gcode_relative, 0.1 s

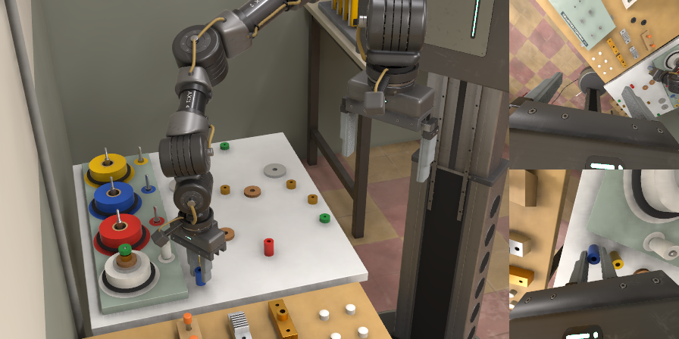R 581 -260 37, 0 0 -100, -5 -100 0, 21. L 603 142 467, 0 0 -100, 0 -100 0, 110. Base. Camera 1431 542 1041, -66 -51 -54, -60 80 -3

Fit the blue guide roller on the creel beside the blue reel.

T1 G91 G1 X-2.0 Y-3.4 Z18.4 A0.0 B-0.1 C1.2 S12.6
